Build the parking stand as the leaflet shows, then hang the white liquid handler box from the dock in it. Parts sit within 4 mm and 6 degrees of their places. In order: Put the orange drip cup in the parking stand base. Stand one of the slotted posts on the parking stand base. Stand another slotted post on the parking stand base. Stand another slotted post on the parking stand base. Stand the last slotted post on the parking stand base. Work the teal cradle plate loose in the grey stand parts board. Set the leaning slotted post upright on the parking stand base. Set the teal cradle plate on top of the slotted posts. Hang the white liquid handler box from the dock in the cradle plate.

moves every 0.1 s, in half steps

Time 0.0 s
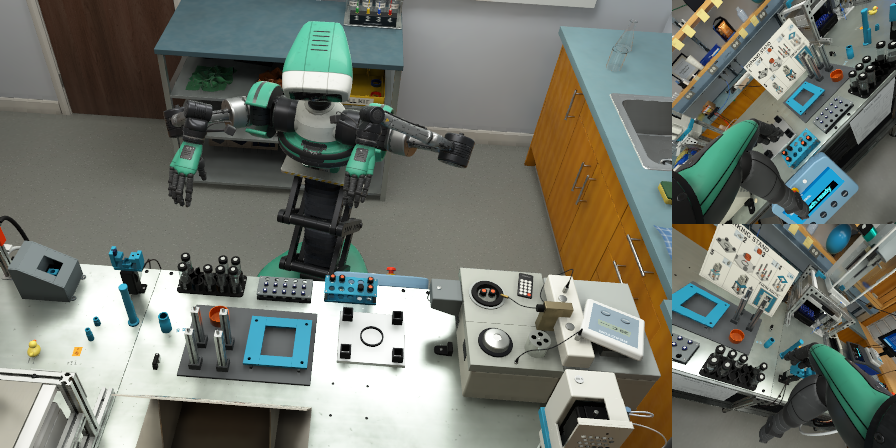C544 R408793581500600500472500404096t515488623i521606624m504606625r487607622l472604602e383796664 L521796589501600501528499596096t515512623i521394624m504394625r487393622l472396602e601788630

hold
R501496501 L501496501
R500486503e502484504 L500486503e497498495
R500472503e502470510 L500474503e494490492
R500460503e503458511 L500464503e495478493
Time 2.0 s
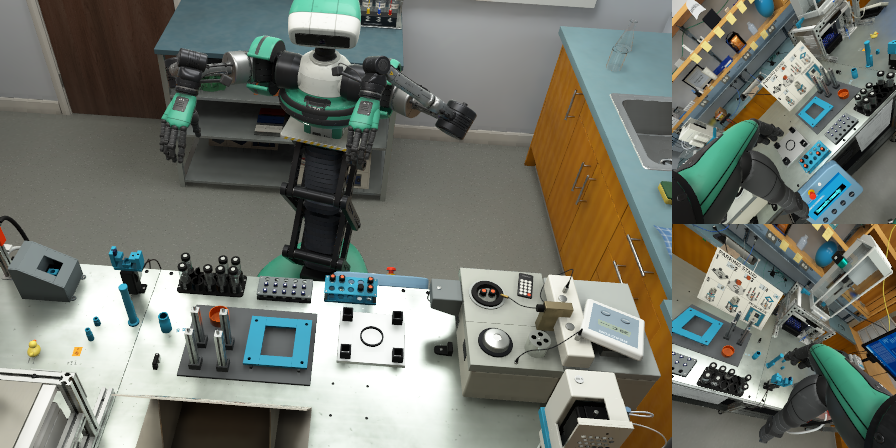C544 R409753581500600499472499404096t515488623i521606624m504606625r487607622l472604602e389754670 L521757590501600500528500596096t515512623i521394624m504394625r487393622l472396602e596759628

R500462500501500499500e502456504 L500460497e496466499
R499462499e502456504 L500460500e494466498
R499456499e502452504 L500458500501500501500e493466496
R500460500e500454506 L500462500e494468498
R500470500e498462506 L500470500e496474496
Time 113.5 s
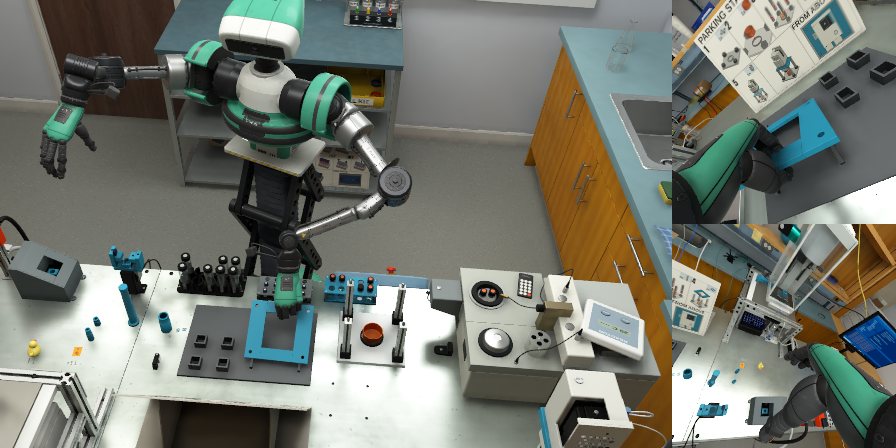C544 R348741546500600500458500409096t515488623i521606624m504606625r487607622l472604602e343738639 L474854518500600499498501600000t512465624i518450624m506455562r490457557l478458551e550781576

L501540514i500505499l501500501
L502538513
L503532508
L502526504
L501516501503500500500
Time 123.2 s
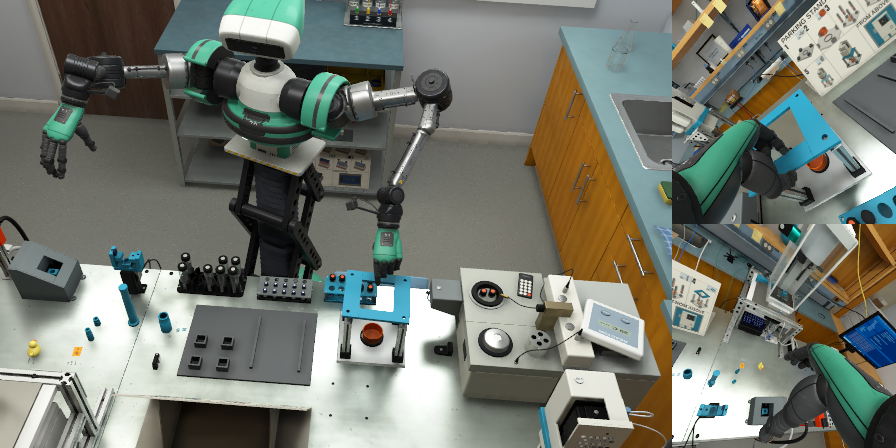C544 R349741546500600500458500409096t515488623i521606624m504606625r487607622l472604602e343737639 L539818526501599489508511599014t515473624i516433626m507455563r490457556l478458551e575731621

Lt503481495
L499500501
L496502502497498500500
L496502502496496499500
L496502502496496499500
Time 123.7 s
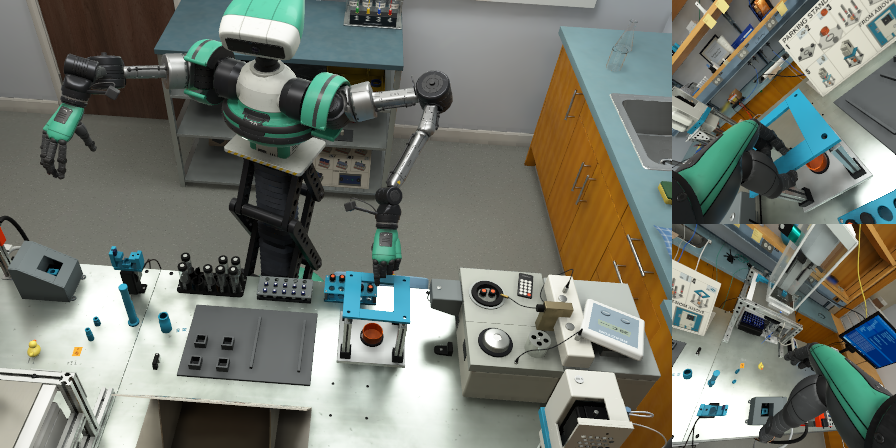C544 R349741545500600500458500409096t515488623i521606624m504606625r487607622l472604602e343737639 L538818526501599488506512599014t516473624i516433626m507455563r490457556l478458551e575733622

L499506501
L499510501499498499500
L499512501500498500500
L500512500
L501510499503500500500
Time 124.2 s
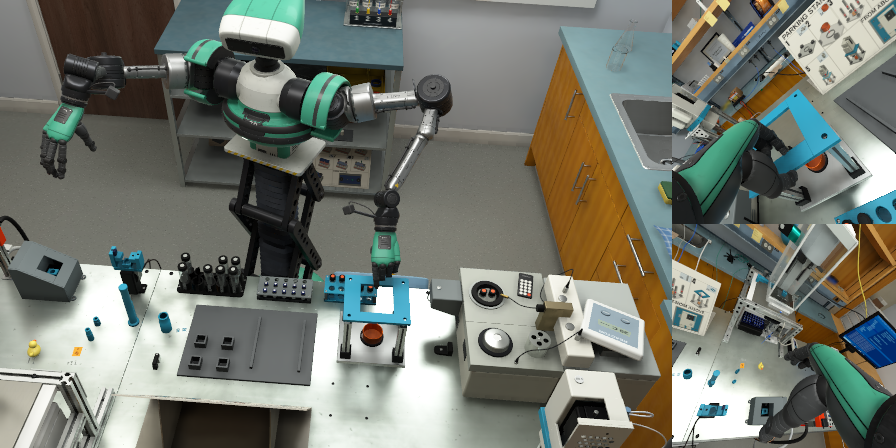C544 R349741545500600500458500409096t515488623i521606624m504606625r487607622l472604602e343737639 L538821526501599487505512599014t516473624i516433626m507455563r490457556l478458551e576735621

L500506500
hold
L499498501500500500500
hold
hold
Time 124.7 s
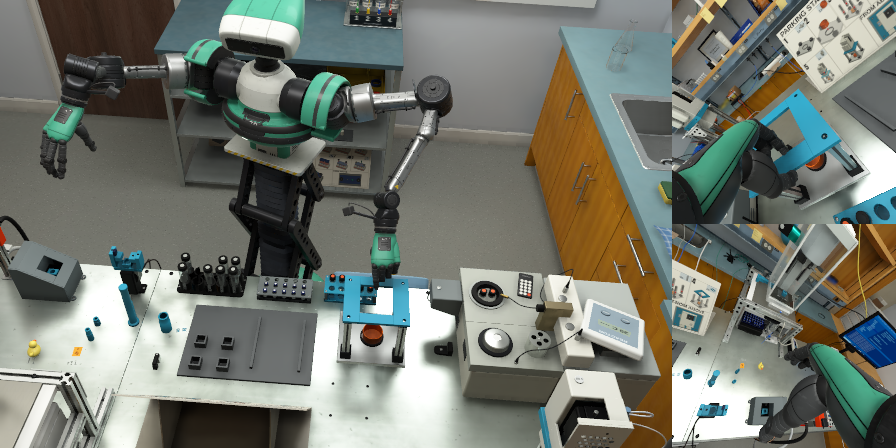C544 R349741545500600500458500409096t515488623i521606624m504606625r487607622l472604602e343737639 L538822526502599489505511599014t516473624i516433626m507455563r490457556l478458551e576735620

L500502500500500500500
L500508500503500500500
L500508500
L500504500503500500500
L500502500
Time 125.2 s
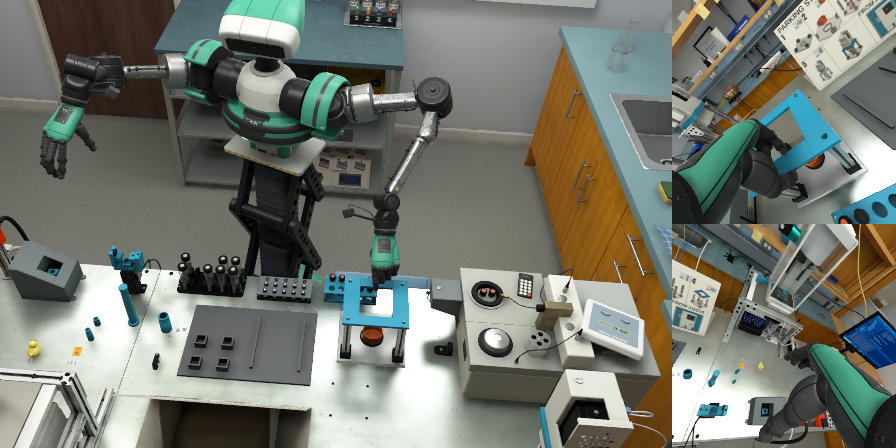C544 R349741545500600500458500409096t515488623i521606624m504606625r487607622l472604602e343737639 L538824526502600491505508600014t516473624i516433626m507455563r490457556l478458551e576735618

hold
hold
L500498500t501491498i501511497
L501494499t501500500i500501500
L501482499t500501500i500499500
L500464500t500501500i500499500
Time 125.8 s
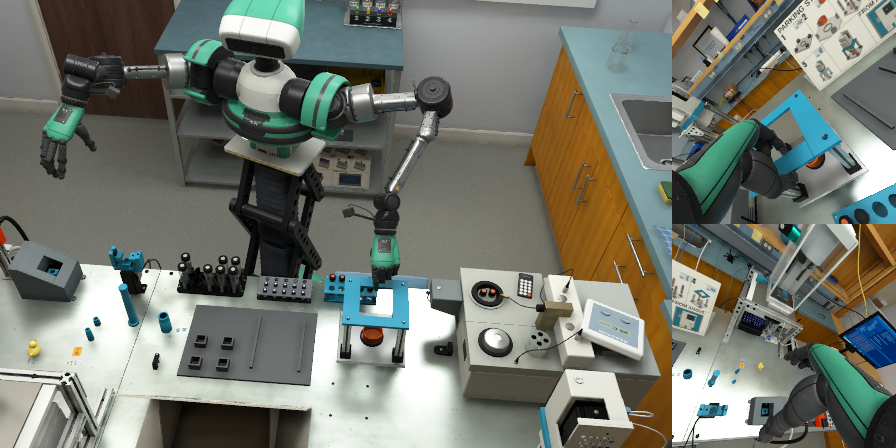C544 R349741545500600500458500409096t515488623i521606624m504606625r487607622l472604602e343737639 L538823526502600492505508600016t516475625i516431626m507455563r490457556l478458551e575734619

L501442501t500501500i500498500
L506426502500498500500t500503500i500497500m500501502r500501501l500501501e492468533
L523416501499494499500t500509500i500492500m500501505r501503503
L543414500496488499500t499513500i499488500m500502507r500502506l501502505
L568426499496482499500t499516500i499484499m500501507r500501504l501501504
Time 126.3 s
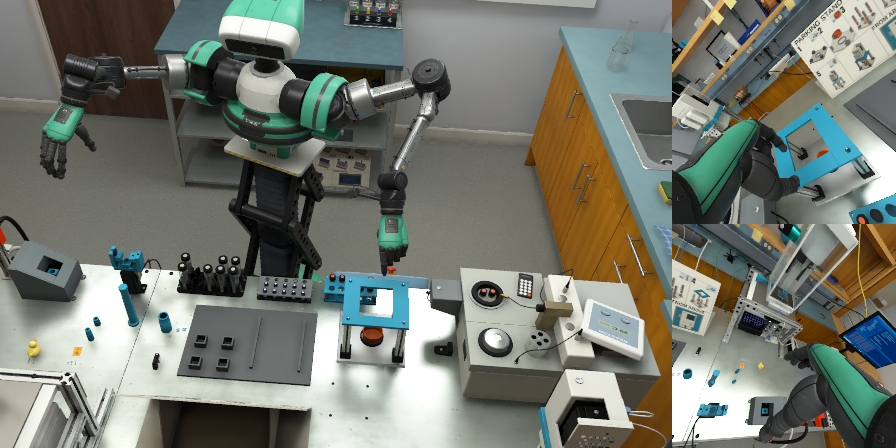C544 R348741546500600500458500409096t515488623i521606624m504606625r487607622l472604602e343738639 L541806526503600491502509600025t516481625i516425626m507456567r490460558l478459552e573725628

L584442499494480498500t499516500i499485499m500500506r500500503l501501506
L592450502494478498500r500499504
L595454502493476499500l501501503
L594456500493476499500r500500502l500500502
L594454500493476496500r500500502
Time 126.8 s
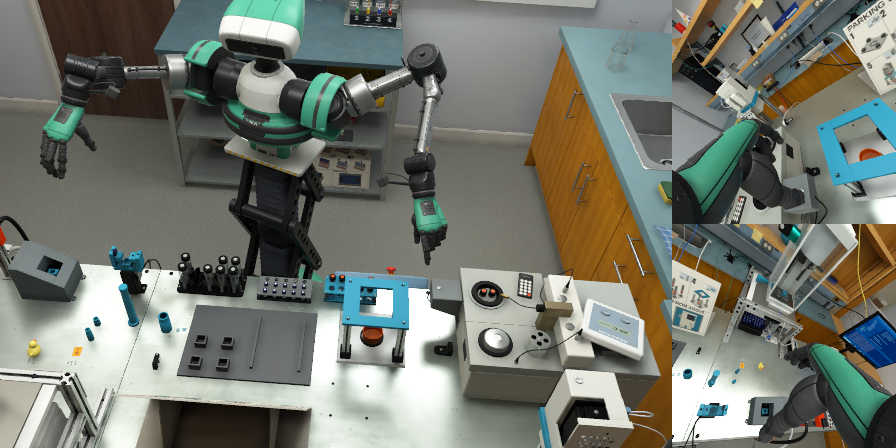C544 R349741546500600500458500409096t515488623i521606624m504606625r487607622l472604602e343737639 L567790526507599485480516597052t515499625i515408625m507456574r490459565l479461559e570720637

L594454500494476495500
L594454500493476496500r500500501
L594456500493476496500
L594456500494476498500
L594454500494476498500
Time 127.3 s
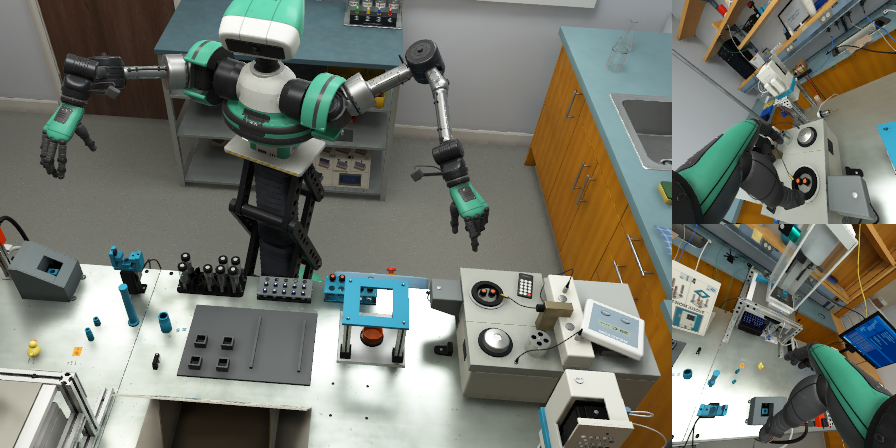C544 R349741546500600499458500409096t515488623i521606624m504606625r487607622l472604602e343738639 L592777525514597482460522589052t515499625i515408625m507456574r490460566l478461560e569719639

L592454502493476496500
L591454500493476496500
L592456499493476496500
L592456499493476496500
L594456500493476496500
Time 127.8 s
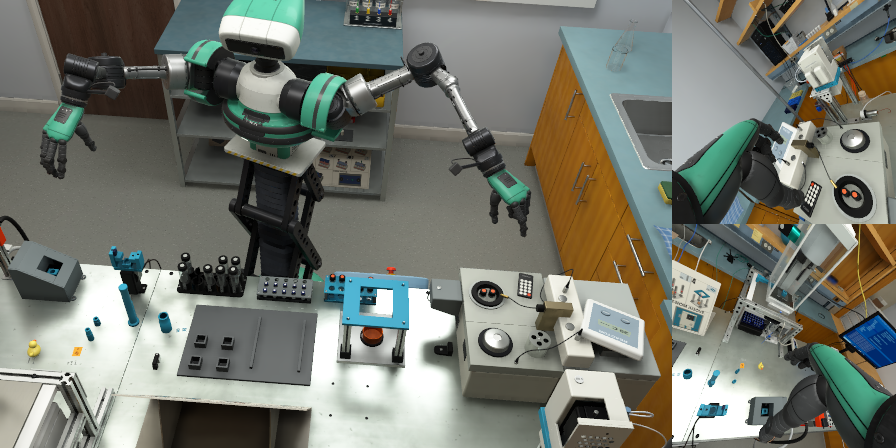C544 R349741546500600499458500409096t515488623i521606624m504606625r487607622l472604602e343738639 L618765525520596479442528576052t515499625i515408625m507456574r490460566l479461560e570720635

L594454500493476496500
L591454500493476496500
L589456502494478495500
L586458499494478495500
L572464497494480495500
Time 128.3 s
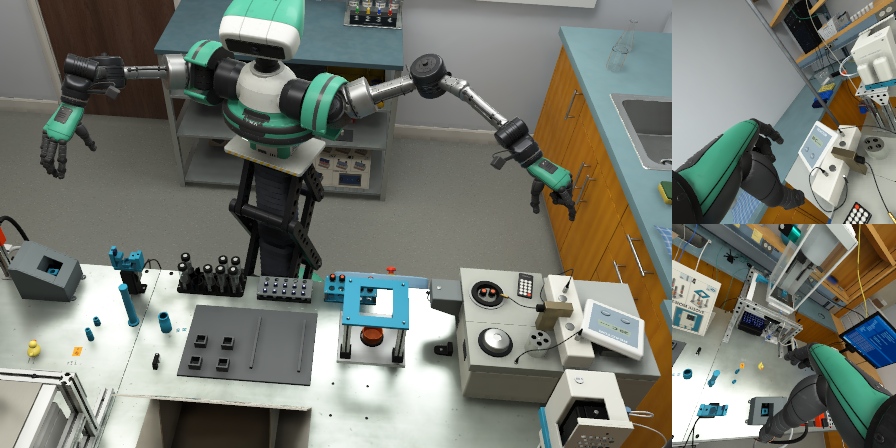C544 R349741546500600499458500409096t515488623i521606624m504606625r487607622l472604602e343738639 L642753525527594479428534561052t515499625i515408625m507456574r490460566l479461560e572723625

L555472498496486496500
L535482499497490497500
L520490502
L509494502
L503498500499498499500
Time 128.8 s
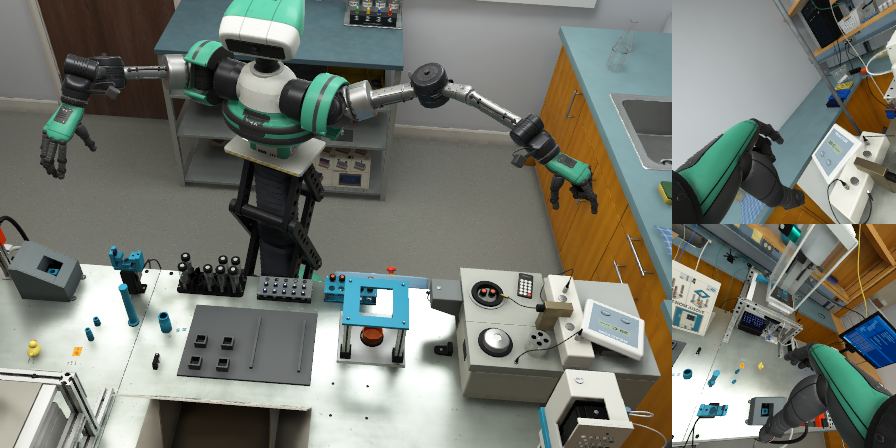C544 R349741545500600500458500409096t515488623i521606624m504606625r487607622l472604602e343738639 L652749524530593479424536554052t515499625i515408625m507456574r490460566l479461560e572725618

hold
hold
hold
hold
hold
L499498501 B498502498
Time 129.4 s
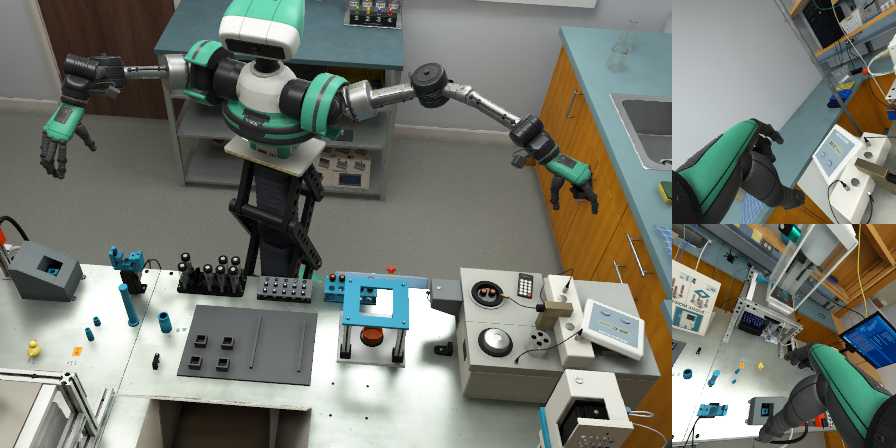C544 R349741546500600500458500409096t515488623i521606624m504606625r487607622l472604602e343737639 L652749524530593479424537553052t515499625i515408625m507456574r490460566l479461560e572725618

B495504495
B493505492
B491507490
B488510488
B485512486
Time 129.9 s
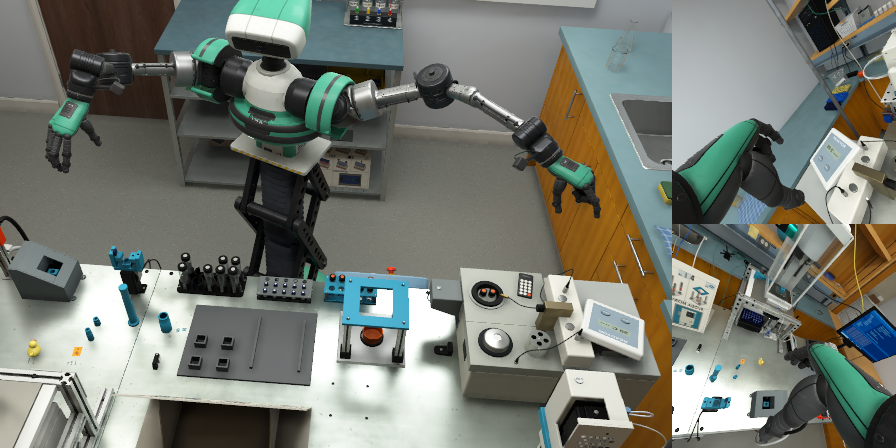C544 R350741551500600500455500411096t515488623i521606624m504606625r487607622l472604602e348737645 L652749521530593478426537556052t515499625i515408625m507456574r490460566l479461560e576725617

B483513483
B481514480
B479516478
B477519477
B475520475
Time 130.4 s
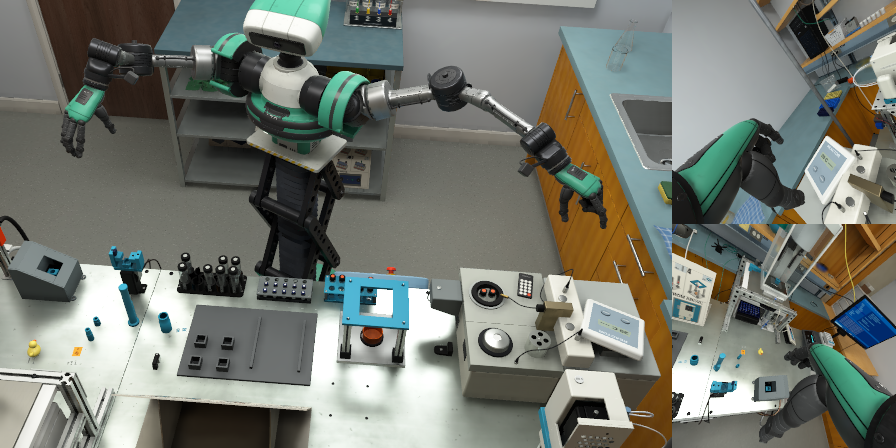C544 R355741567500600499447500415096t515488623i521606624m504606625r487607622l472604602e359737659 L654749511528593475431537562052t515499625i515408625m507456574r490460566l479461560e585725614

L506502500 B473521472
B471523470
B469525469
B468526467
B467527465
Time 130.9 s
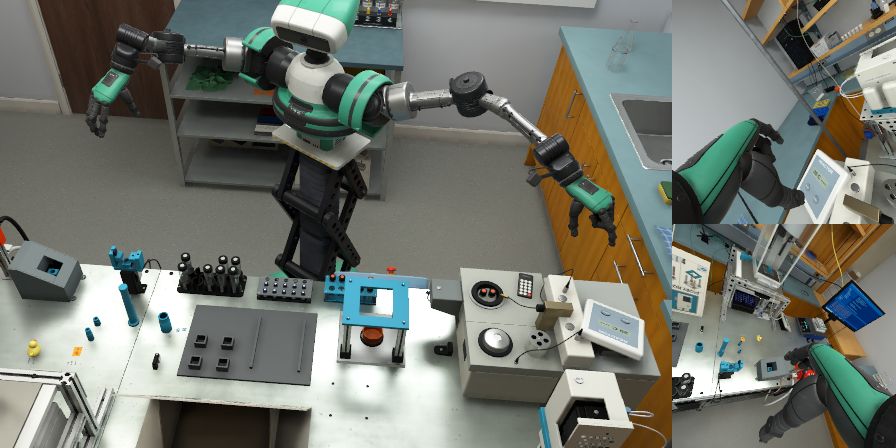C544 R364741586500600499439500421096t515488623i521606624m504606625r487607622l472604602e379738678 L655749499525593473437537569052t515499625i515408625m507456574r490460566l479461560e598725609

B465528464
B464529463
B463530462
B462531461
B462532460
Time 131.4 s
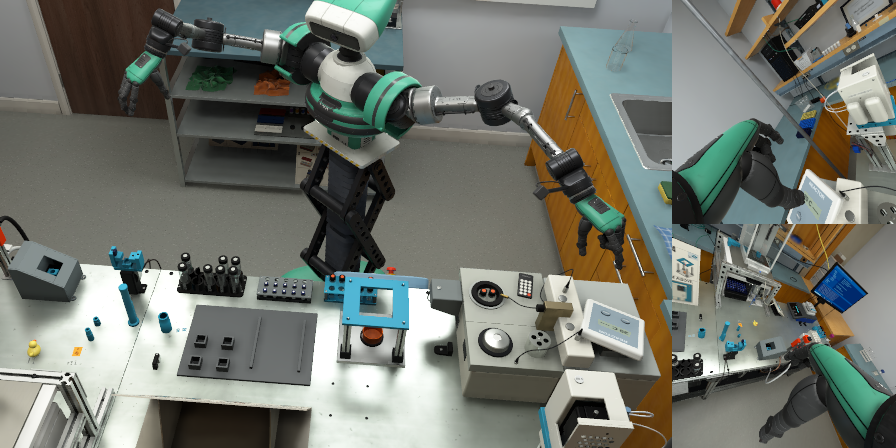C544 R380741613500600499427500431096t515488623i521606624m504606625r487607622l472604602e406738699 L654749482520593469449537577052t515499625i515408625m507456574r490460566l479461560e613725599

B461532459
B460532459
B460533459
B460533459
B460533458
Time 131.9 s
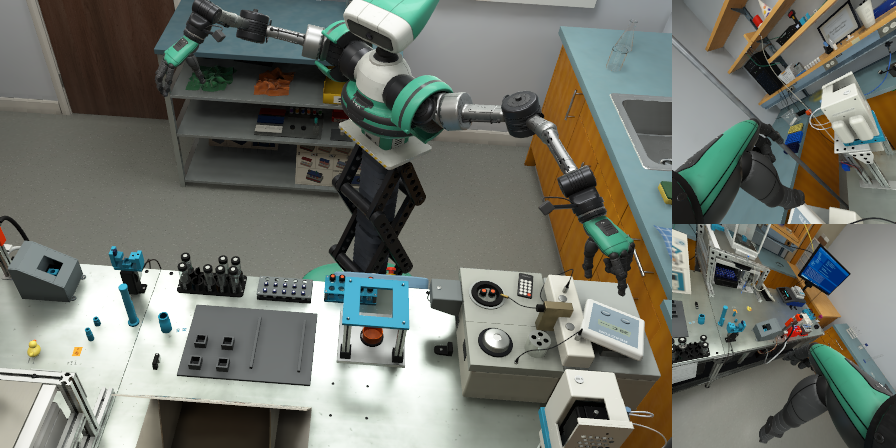C544 R398741634500600499419500442096t515488623i521606624m504606625r487607622l472604602e439738717 L651749466516593467460537584052t515499625i515408625m507456574r490460566l479461560e628725587

B460533458
B460532459
B461532460
B462532460
B462531460
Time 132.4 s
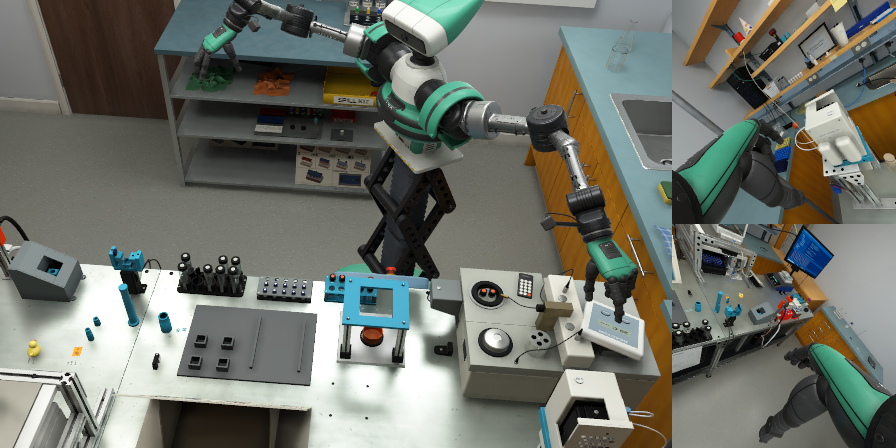C544 R423741656500600499410500457096t515488623i521606624m504606625r487607622l472604602e474738730 L644749448510593464475537589052t515499625i515408625m507456574r490460566l479461560e641725572

B462530461
B464530463
B465529464
B466527465
B467526466
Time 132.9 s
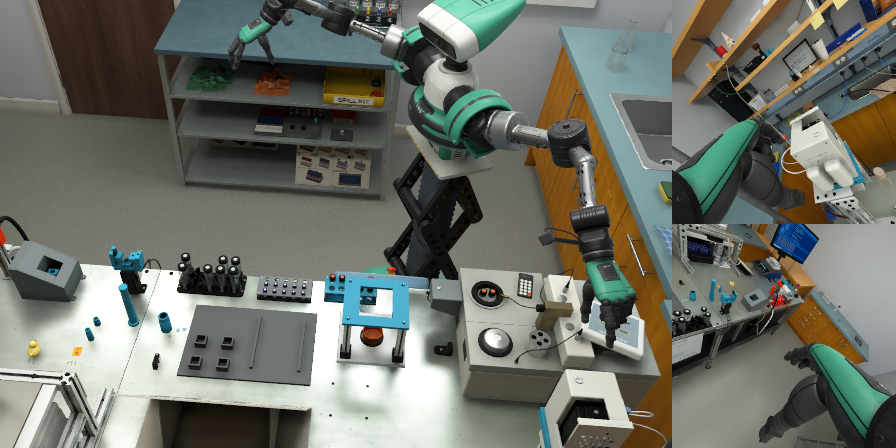C544 R444741669500600500405500468096t515488623i521606624m504606625r487607622l472604602e507738737 L638749435505593463486537592052t515499625i515408625m507456574r490460566l479461560e651725558

B469525468
B471523470
B473522472
B474521474
B476519475
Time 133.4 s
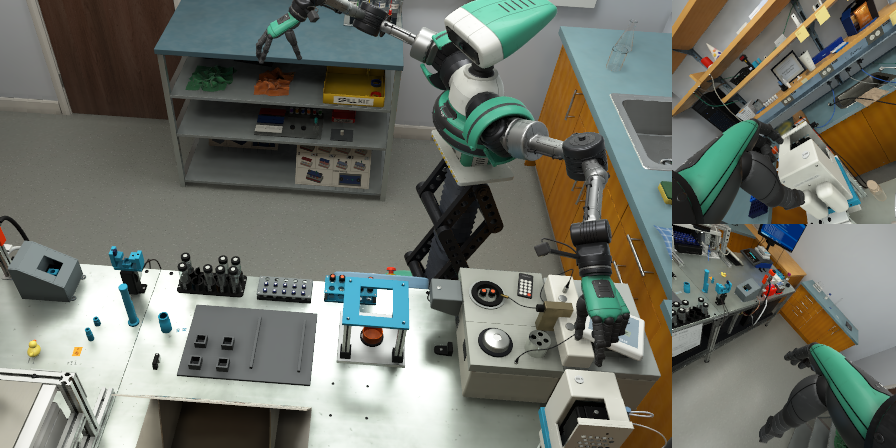C544 R465741679500600500402500480096t515488623i521606624m504606625r487607622l472604602e534738739 L630749424501593463497537593052t515499625i515408625m507456574r490460566l479461560e657725545

B478517477
B480516480
B482514483
B485512485
B487510487
